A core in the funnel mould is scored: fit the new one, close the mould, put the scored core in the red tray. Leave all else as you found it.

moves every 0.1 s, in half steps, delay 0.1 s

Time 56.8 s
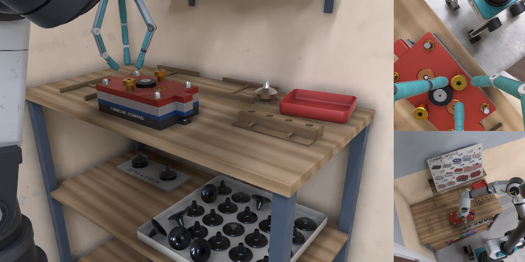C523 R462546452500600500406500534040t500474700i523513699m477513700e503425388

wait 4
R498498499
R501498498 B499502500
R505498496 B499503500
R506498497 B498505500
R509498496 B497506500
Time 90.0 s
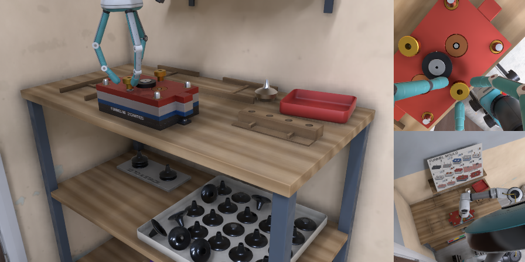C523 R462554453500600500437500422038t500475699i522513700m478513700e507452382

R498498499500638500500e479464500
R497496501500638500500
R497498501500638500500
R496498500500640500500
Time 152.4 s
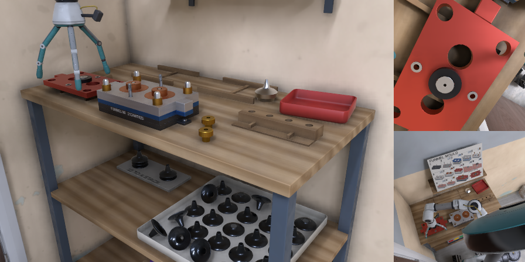C523 R415567504497600497436496423175t500394693i593553693m407554693e468478434

R498468499
R499478497
hold
hold
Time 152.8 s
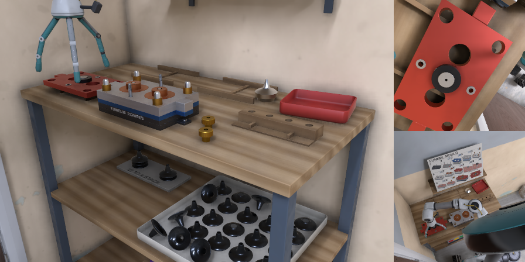C523 R415563504497600497436496423175t500394693i592553693m408553694e468476434

R498498499
hold
R498496499t500502501i499500501m503498502
R498492499t500507505i494497505m508495505
R499482497t500511506i490495506m511494505
R506464492t500511505i489494505m510494504
R518450483t500512502i489494502m508496502
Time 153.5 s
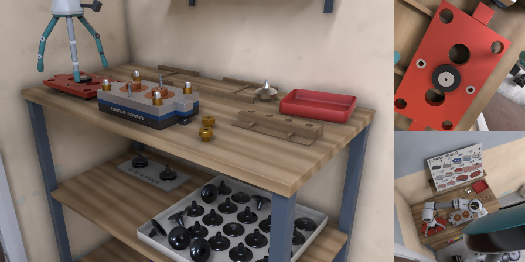C523 R415561503497600497436496423175t500403699i585549698m417548699e469474433

R540446467t500511500i491494500m509495500
R563450450t500511500i490494500m510494500
R585462434501500498500t500511500i490494500m510494500
R598474423t500512500i489494500m510494500
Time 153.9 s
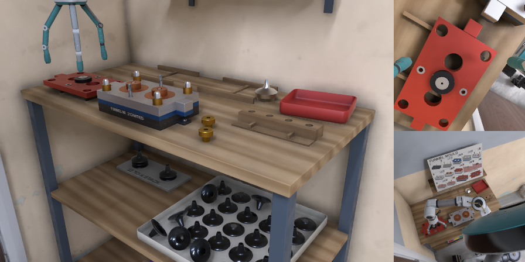C523 R423553498498600498436497423151t500418700i571541700m429541699e479468426

R603484417501500498500t500511500i490494500m510494500e595476415
R606490416t500511500i490494500m510494500e589482414
R606494416t500511500i490494500m510494500
R605496418499500497500t500511500i490494500m510494500
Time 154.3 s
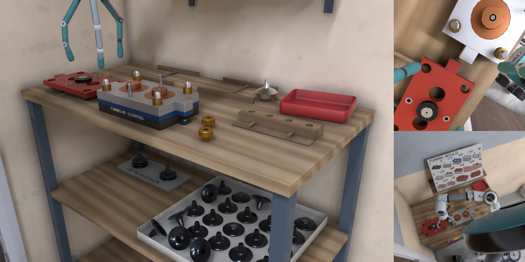C523 R441550483498600499436498423121t500433700i558533700m442533699e495464410

R605496418t500511500i490494500m510494500
R605498418501500498500t500511500i489494500m511494500
R602498418t500511500i489494500m511494500
R601500420501500498500t500512500i489494500m510494500
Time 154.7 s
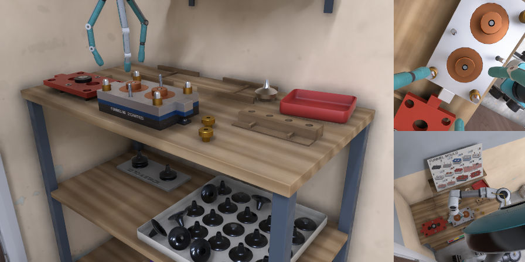C523 R460550469499600500436499423090t500448700i544525699m456526699e508464391

R588500429499500497500t500512500i490494500m510494500e543502407
R572502441t500512500i490494500m510494500
R547510462t500502500i498499500m502499500
R527520478t500511497i486492497m514492497
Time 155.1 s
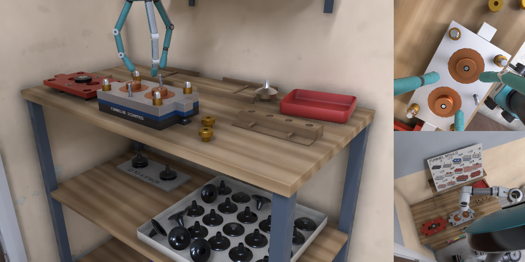C523 R475550457500600501436500423060t500463700i532518700m468518700e514465377

R509518491t500503500i498499500m502499500
Rt500504500i498499500m503498500
Rt500512498i485492497m515492497
R497498501t500501500i500500501m500500501
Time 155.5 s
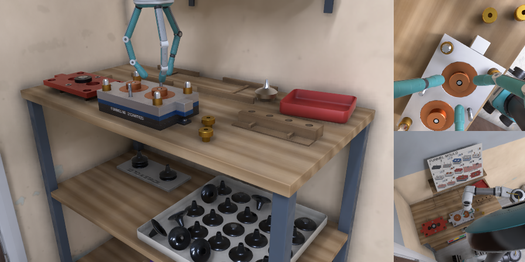C523 R478553455500600500436500423050t500468699i527515699m473515699e515466376

Rm496502501
hold
Ri503502500
R497504501
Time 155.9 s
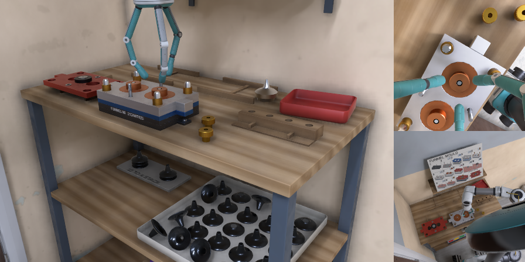C523 R478553455500600500436500423049t500469699i527515700m473515699e515466376

R497516501
R498528499
R498532499
R498532499
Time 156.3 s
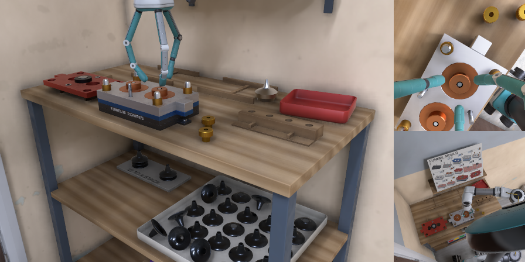C523 R478556455500600500436500423050t500469699i527516699m473515699e516468376

R498530499
R497522501
R497512501
hold
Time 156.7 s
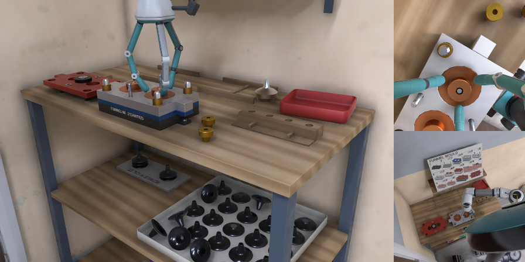C523 R478562455500600500436500423050t500469699i527516699m473515699e516471377

hold
hold
Rt500502500i498499500m502499500
Rt500508500i493496500m507496500
Rt500511500i490494500m510494500
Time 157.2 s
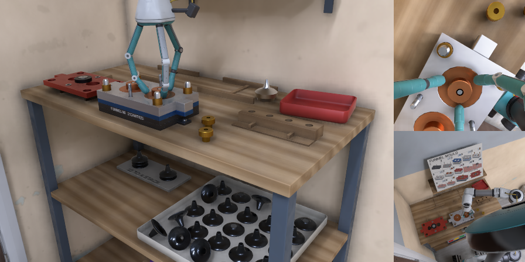C523 R478562455500600500436500423044t500472699i524514699m475514699e516471377

Rt500511500i490494500m510494500
Rt500503499i495497498m505497498
Rt500514495i480488492m520489492
Rt500527489i465480483m535480483
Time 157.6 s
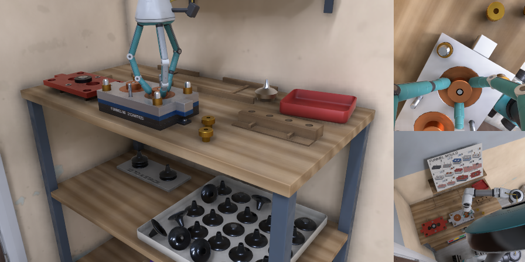C523 R478562455500600500436500423031t500479699i519511699m480511699e516471377

Rt500532487i459477479m541477479
Rt500530487
Rt500529488
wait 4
R496494500
hold
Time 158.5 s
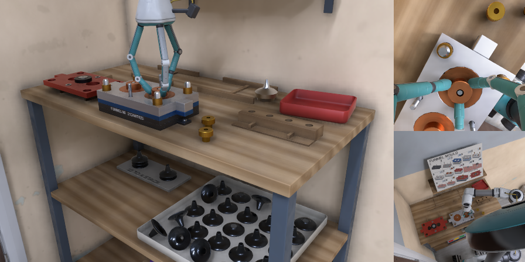C523 R478562455500600500436500423029t500481697i518511699m481511699e516471377

hold
R496482500t500527490i462480481m538479481
R496470500t500525490i463481482m537480482
R496460500t500524491i464481483m536480483
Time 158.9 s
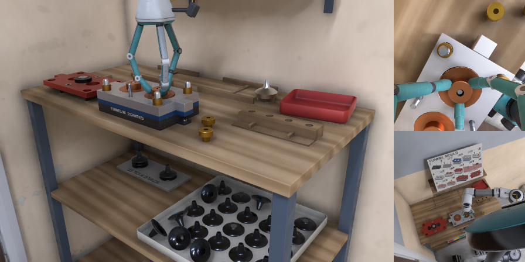C523 R478560455500600500436500423029t500481697i519511699m481511699e516470377

R496454500t500523492i465481484m535480484
R498440499500504500500i465482484
R498430499500508500500
R503432495500510500500
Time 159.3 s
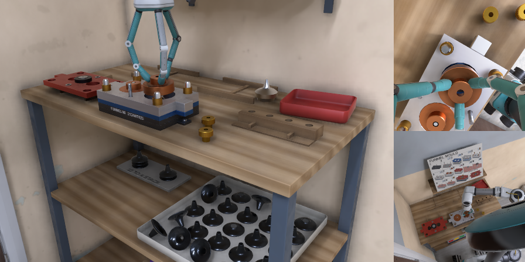C523 R478552455500600500435500424029t500481697i518511699m481511699e515466375

R511444488500512500500t500522492i466482484m534481484e497472476
R527464471500512500500e508486455
R546480452500514500500e514496435
R566494431500516500500
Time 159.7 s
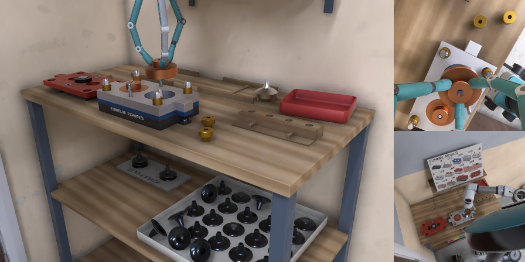C523 R482545451500600500429500429029t500481697i518511699m481511699e516463369

R582502419500518500500t500521493m535481484
R588508411498520499500
R589516409498520499500
R587526413498520499500
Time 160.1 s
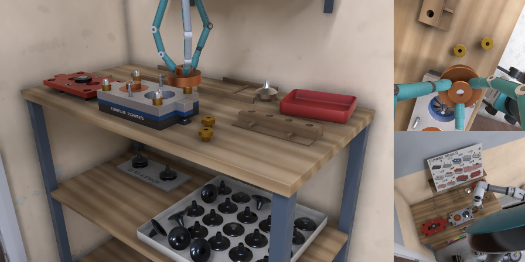C523 R497547436500600500422500438029t500481697i518511699m481511699e519467350

R585538414498520499500e504534398
R581544416498520499500e502534403
R579548420499520497500e497536412
R565554433501520498500e496538430
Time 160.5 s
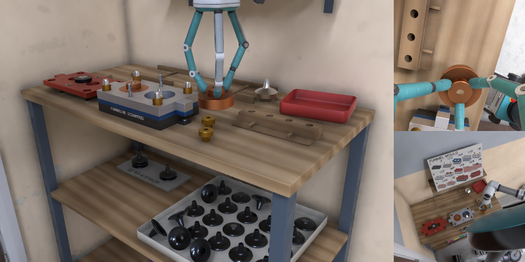C523 R513555421500600500415500448029t500481697i518511699m481511699e520473333

R548562448500518500500i466483484m535482484e497536446
R528558469500514500500
R512550486498510499500
R502534496
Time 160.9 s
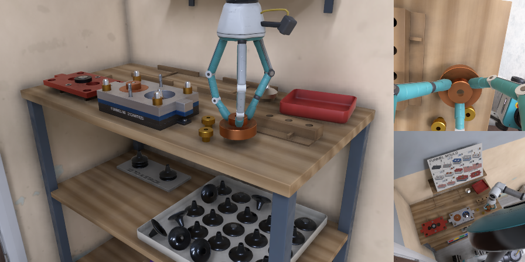C523 R520566414500600500410500456029t500481697i519511699m481512699e519478327

R498522499
R496510500
hold
hold
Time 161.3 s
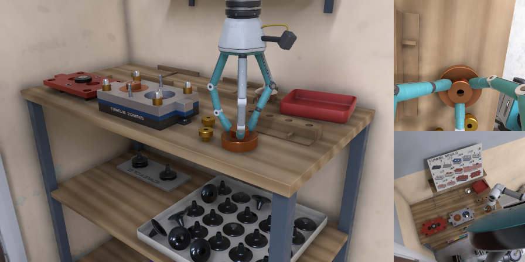C523 R520570414500600499410500457029t500481697i519511699m481512699e520479327

R497494501t500520494i465484485
hold
hold
hold
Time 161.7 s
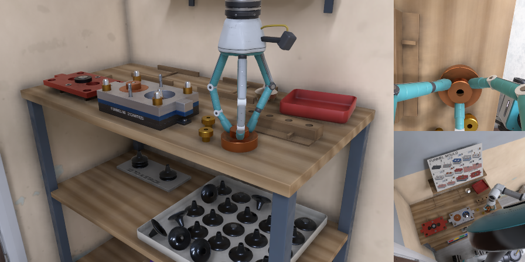C523 R520570414500600499410500457030t500480698i518511699m481511699e520479327

R496496500500498500500t500511497i482492494m518491494
R497496501500496500500t500500499i500500501m500500501
R497494501500492500500t500499500i501500500m499500500
R498494499501492498500t500499500i501501500m499501500
R496496498501492498500t500498500i501501499m499501499
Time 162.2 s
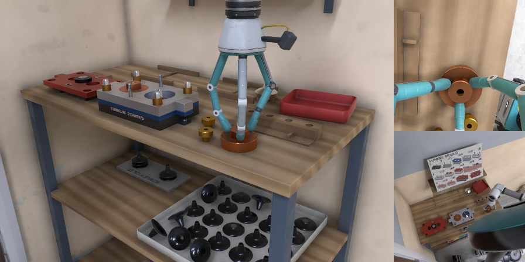C523 R520570414500600500411500454034t500478698i521512700m479512700e520479327

R496496498500492500500t500498500i501501499m498501499
R497488501500490500500t500493501i506503500m495503500
R496478503500490500500t500493501
R489462508500490500500t500494501
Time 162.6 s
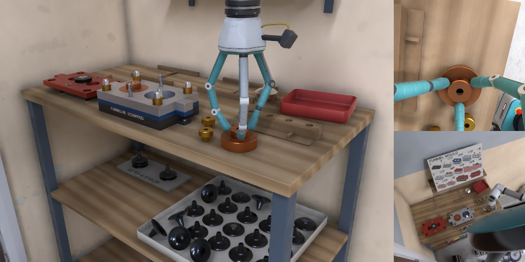C523 R520569414500600500414500449043t500473699i524515699m475514699e520479327

R480448516500488500500
R462444534500486500500i501500500
R443448551500486500500e504468552
R428454568500486500500
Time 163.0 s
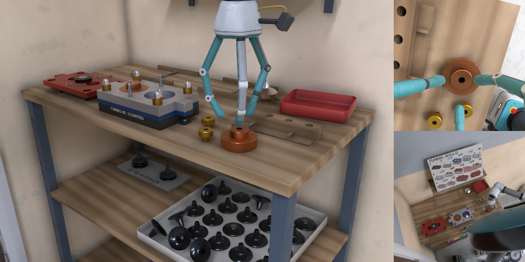C523 R516561418500600500418500443049t500469699i527516699m473515699e520475331

R418456577500484500500
R414460581500484500500t500499500
R413462583500484500500
R413470583500484500500e492472596
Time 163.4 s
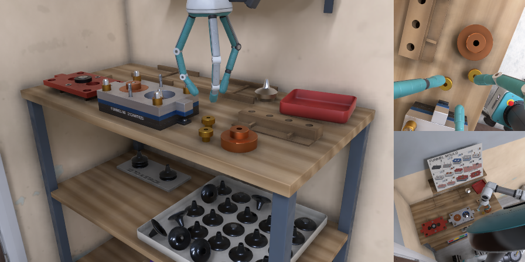C523 R502554431501600500423500436049t500469699i527516699m473515699e520469347

R410478584500482500500
R411484582500482500500
R413490578502484501500
R428496568502488501500
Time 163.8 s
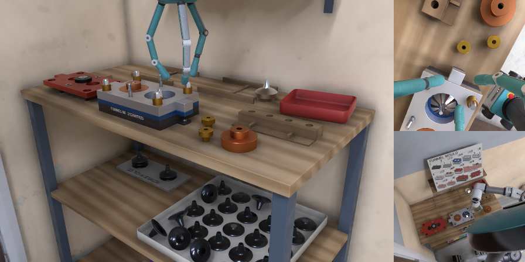C523 R488550446501600499430500428050t500468699i527516699m473515699e517465366

R442502553502490501500
R462510534502492501500
R477518517502492501500
R490516506
